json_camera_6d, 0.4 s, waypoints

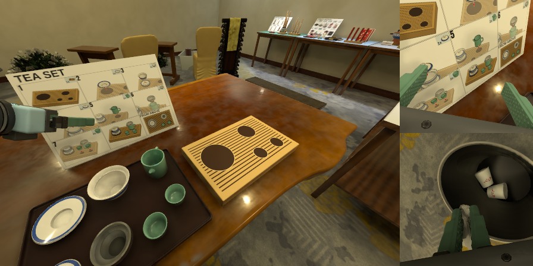R 592 689 328, -16 93 33, 0 -34 94, 12. L -349 -39 381, 13 -7 99, 98 16 -12, 105. Base. Head 0 41. Camera 1159, 0 -75 -66
{"right": {"position": [0.592, 0.689, 0.328], "rotation": [-0.988, -0.146, -0.057, -0.004, -0.336, 0.942], "gripper": 0.012}, "left": {"position": [-0.349, -0.039, 0.381], "rotation": [0.149, -0.985, -0.091, 0.980, 0.159, -0.122], "gripper": 0.105}, "base": [0.000, 0.000, 0.000], "head": [0.001, 0.719]}

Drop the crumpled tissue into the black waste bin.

{"right": {"position": [0.592, 0.689, 0.328], "rotation": [-0.988, -0.146, -0.056, -0.004, -0.336, 0.942], "gripper": 0.069}, "left": {"position": [-0.349, -0.039, 0.381], "rotation": [0.149, -0.985, -0.091, 0.980, 0.159, -0.122], "gripper": 0.105}, "base": [0.000, 0.000, 0.000], "head": [0.000, 0.719]}
